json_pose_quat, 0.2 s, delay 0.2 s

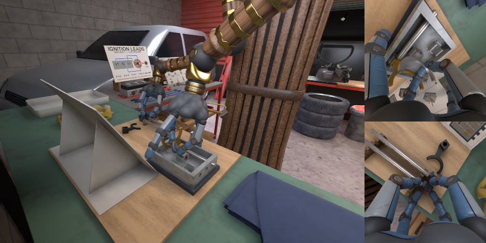R 273 -487 51, 58 14 -80, -13 -96 -26, 38, tips 0 -28 178, 29 0 179, 0 29 179, -29 0 179. L 509 -130 97, 32 -6 -94, 17 98 -1, 0, tips 0 11 178, 116 0 177, -1 -9 178, -116 0 177. Base. Camera 876 114 395, -77 -48 -42, -54 84 3
{"right": {"position": [0.273, -0.487, 0.051], "rotation": [0.106, -0.943, 0.105, -0.296], "gripper": 0.038, "thumb": [0.000, -0.028, 0.178], "index": [0.029, 0.000, 0.179], "middle": [0.000, 0.029, 0.179], "ring": [-0.029, 0.000, 0.179]}, "left": {"position": [0.509, -0.130, 0.097], "rotation": [0.165, 0.086, 0.982, -0.018], "gripper": 0.000, "thumb": [0.000, 0.011, 0.178], "index": [0.116, 0.000, 0.177], "middle": [-0.001, -0.009, 0.178], "ring": [-0.116, 0.000, 0.177]}, "base": [0.000, 0.000, 0.000]}

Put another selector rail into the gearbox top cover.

{"right": {"gripper": 0.022, "thumb": [0.000, -0.019, 0.179], "index": [0.024, 0.000, 0.180], "middle": [0.000, 0.022, 0.179], "ring": [-0.020, 0.000, 0.179]}, "left": {"rotation": [0.165, 0.086, 0.982, -0.019], "gripper": 0.004, "thumb": [0.000, 0.014, 0.177], "index": [0.116, 0.000, 0.176], "middle": [-0.001, -0.010, 0.178]}}
